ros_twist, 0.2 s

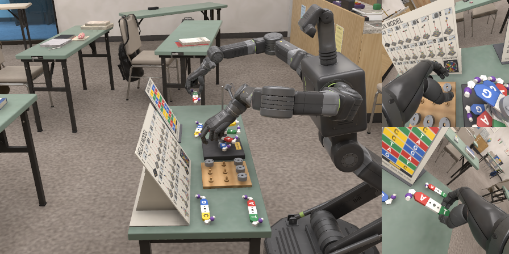R 575 -454 120, 0 0 -100, 100 1 0, 21, tips 15 29 124, 24 65 125, 7 65 125, -9 40 58, -21 40 53. L 507 92 123, 13 -28 -95, -90 -43 1, 45, tips 15 -17 124, 24 -76 126, 7 -76 125, -10 -40 66, -21 -39 60. Base. Camera 553 1537 821, 2 -91 -41, -100 -1 -3

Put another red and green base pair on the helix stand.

right_twist: {linear: {x: -0.058, y: 0.193, z: 0.128}, angular: {x: 0.00, y: 0.00, z: 0.00}}
right_gripper: {position: 0.006}
right_thumb: {thumb_x: 0.000, thumb_y: 0.000, thumb_z: 0.000}
right_index: {index_x: 0.000, index_y: 0.000, index_z: 0.000}
right_middle: {middle_x: 0.000, middle_y: 0.000, middle_z: 0.000}
right_ring: {ring_x: 0.000, ring_y: 0.000, ring_z: 0.000}
right_little: {little_x: 0.000, little_y: 0.000, little_z: 0.000}
left_twist: {linear: {x: 0.024, y: 0.041, z: -0.086}, angular: {x: 0.00, y: 0.01, z: 0.73}}
left_gripper: {position: 0.045}
left_thumb: {thumb_x: 0.000, thumb_y: 0.000, thumb_z: 0.000}
left_index: {index_x: 0.000, index_y: 0.000, index_z: 0.000}
left_middle: {middle_x: 0.000, middle_y: 0.000, middle_z: 0.000}
left_ring: {ring_x: 0.000, ring_y: 0.000, ring_z: 0.000}
left_little: {little_x: 0.000, little_y: 0.000, little_z: 0.000}
cmd_vel: {linear: {x: 0.000, y: 0.000}, angular: {z: 0.00}}
